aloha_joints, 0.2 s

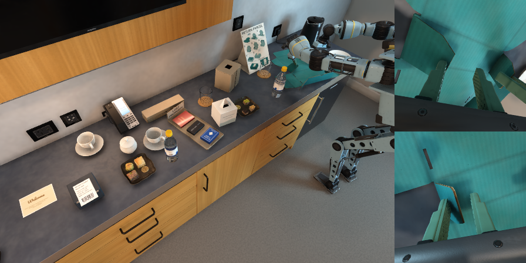R joints 108 1 -94 45 98 -73 52, 621 5 60, -5 23 -97, 19 96 21, 30. L joints 103 22 -83 47 109 -75 -155, 647 145 72, -8 -50 -86, 14 -86 49, 40. Torso joints 397. Base. Camera -323 1529 1082, 56 -32 -76, -49 -87 0
[1.793, 0.388, -1.442, 0.822, 1.907, -1.308, -2.704, 0.36, 1.878, 0.026, -1.642, 0.784, 1.706, -1.275, 0.906, 0.27, 0.397, 0.000, 0.000, 0.000]

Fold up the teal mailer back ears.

[1.853, 0.413, -1.492, 0.917, 1.856, -1.301, -2.214, 0.36, 1.884, -0.056, -1.668, 0.612, 1.712, -1.414, 0.828, 0.27, 0.397, 0.000, 0.000, 0.000]
